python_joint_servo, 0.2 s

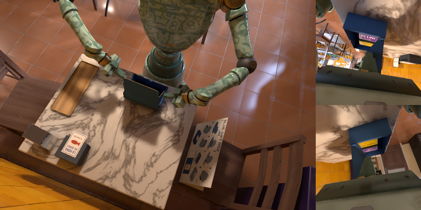R joints 52 75 -76 118 119 -36 -51, 393 -207 890, 20 74 -64, -97 26 -1, 0. L joints 60 32 -68 87 126 -74 -46, 459 28 892, -20 -75 -64, 97 -25 -1, 0. Torso joints 328. Base. Camera 943 -21 1857, -40 1 -92, -16 98 8
right.servo_j([0.912, 1.305, -1.324, 2.060, 2.075, -0.632, -0.882])
right.gripper.move(0.000)
left.servo_j([1.052, 0.566, -1.194, 1.527, 2.191, -1.288, -0.809])
left.gripper.move(0.000)
torso.move(0.328)
base.move(0.000, 0.000, 0.000)

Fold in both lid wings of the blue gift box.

right.servo_j([0.901, 1.318, -1.312, 2.054, 2.114, -0.639, -0.921])
left.servo_j([1.051, 0.573, -1.186, 1.518, 2.206, -1.302, -0.822])
